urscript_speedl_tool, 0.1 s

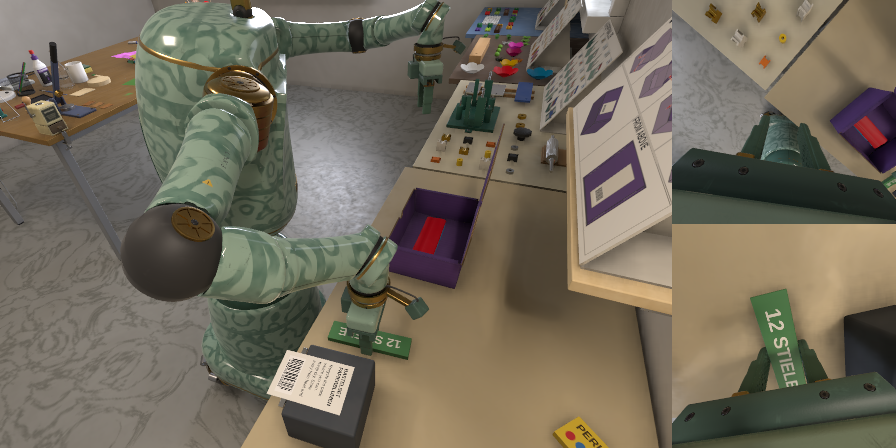R 23 608 417, 1 100 0, -31 0 -95, 39. L 206 406 982, 1 100 -1, 9 -1 -100, 39. Base. Camera 1360, -4 63 78, 100 7 0

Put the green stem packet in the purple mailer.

speedl(in_tool([0.024, -0.056, -0.070, 0.00, 0.00, -0.61]), a=5) # right
rq_move(173) # right
speedl(in_tool([0.000, 0.000, 0.000, 0.00, 0.00, 0.00]), a=5) # left
rq_move(164) # left
set_base([0.000, 0.000, 0.00])
